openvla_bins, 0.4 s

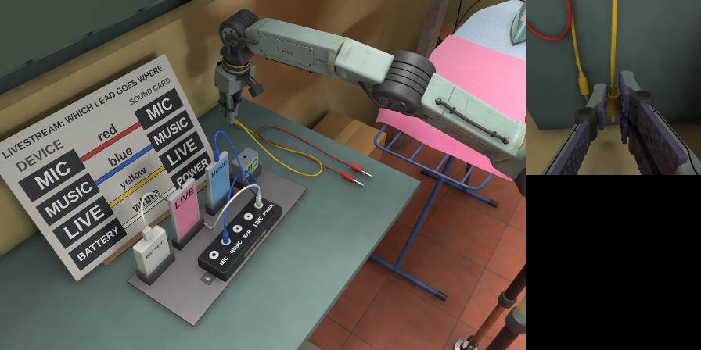R -82 -160 1191, -14 61 78, -70 50 -51, 10. Base. Camera 810, 1 -71 -71

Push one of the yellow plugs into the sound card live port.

140 121 83 141 184 179 0 128 128 128
